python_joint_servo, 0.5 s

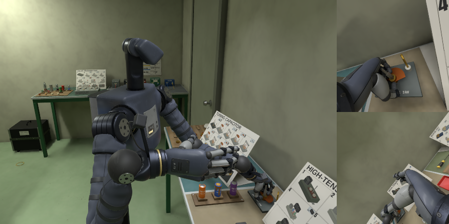R joints 13 36 44 129 91 -77 74, 423 -315 455, 32 95 -4, 95 -32 -1, 96, tips 15 -12 123, 21 106 124, 4 106 125, -13 107 122, -28 104 102. L joints 32 7 -40 82 -14 -89 84, 619 118 13, 17 -7 -98, -69 -72 -7, 17, tips 17 -24 107, 17 -69 107, 6 -43 74, -10 -40 66, -21 -39 59. Torso joints 783. Base. Camera 489 -833 711, -32 89 -32, 94 33 0
right.servo_j([0.220, 0.628, 0.775, 2.260, 1.587, -1.346, 1.297])
right.gripper.move(0.096)
right.move_thumb(0.015, -0.012, 0.123)
right.move_index(0.021, 0.106, 0.124)
right.move_middle(0.004, 0.106, 0.125)
right.move_ring(-0.013, 0.107, 0.122)
right.move_little(-0.028, 0.104, 0.102)
left.servo_j([0.566, 0.121, -0.698, 1.423, -0.247, -1.549, 1.468])
left.gripper.move(0.017)
left.move_thumb(0.017, -0.024, 0.107)
left.move_index(0.017, -0.069, 0.107)
left.move_middle(0.006, -0.043, 0.074)
left.move_ring(-0.010, -0.040, 0.066)
left.move_little(-0.021, -0.039, 0.059)
torso.move(0.783)
base.move(0.000, 0.000, 0.000)

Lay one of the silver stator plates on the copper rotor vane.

right.servo_j([0.213, 0.619, 0.780, 2.263, 1.587, -1.349, 1.290])
left.servo_j([0.565, 0.125, -0.706, 1.419, -0.244, -1.544, 1.477])
left.move_thumb(0.017, -0.025, 0.107)
left.move_ring(-0.010, -0.040, 0.065)
left.move_little(-0.021, -0.039, 0.058)
torso.move(0.808)
